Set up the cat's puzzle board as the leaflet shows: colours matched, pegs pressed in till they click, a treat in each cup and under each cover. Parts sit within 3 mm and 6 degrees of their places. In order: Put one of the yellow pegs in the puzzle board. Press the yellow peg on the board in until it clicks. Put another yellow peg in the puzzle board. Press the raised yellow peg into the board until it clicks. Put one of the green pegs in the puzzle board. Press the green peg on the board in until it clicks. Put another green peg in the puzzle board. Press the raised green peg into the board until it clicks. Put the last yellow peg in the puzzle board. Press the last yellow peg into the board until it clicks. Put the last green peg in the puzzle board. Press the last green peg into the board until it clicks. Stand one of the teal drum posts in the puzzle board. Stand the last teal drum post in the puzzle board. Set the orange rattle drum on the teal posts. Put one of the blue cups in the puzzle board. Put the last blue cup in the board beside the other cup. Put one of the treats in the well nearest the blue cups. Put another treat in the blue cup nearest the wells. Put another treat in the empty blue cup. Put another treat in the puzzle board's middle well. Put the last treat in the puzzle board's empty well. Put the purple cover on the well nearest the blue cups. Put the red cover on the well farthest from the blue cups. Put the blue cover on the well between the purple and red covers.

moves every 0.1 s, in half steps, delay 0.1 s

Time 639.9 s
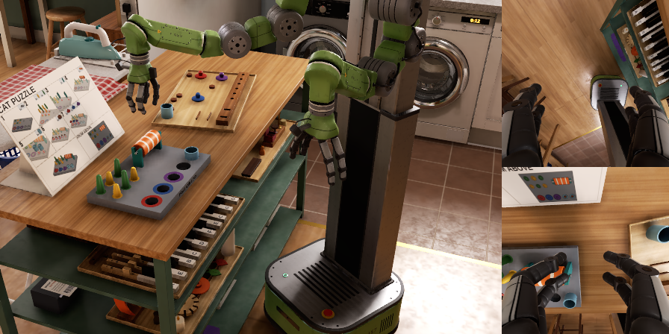C532 R415715697500600500538500593055t518465647i518535647m482535646r482465646e490666713 L544696571500600500442500582126t518574647i518426647m482426647r482574647e587662629

R497510612501522502500
R512514612500522500500
R525520609500522500500
R539528604503520500500
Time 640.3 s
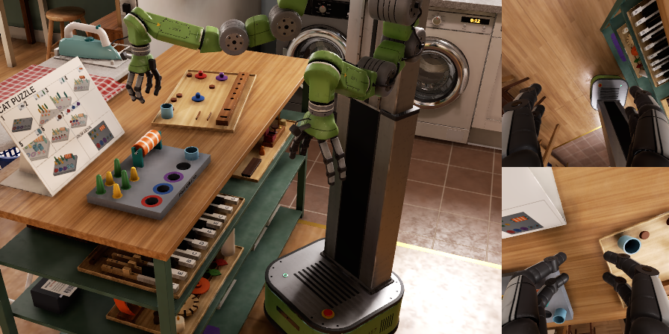C532 R414718720500600499552501585055t518465647i518535647m482535646r482465646e490668723 L544696571500600500442500582126t518574647i518426647m482426647r482574647e587662629

R547536588503518500500
R548544569502516499500
R539546548502512499500
R526546528
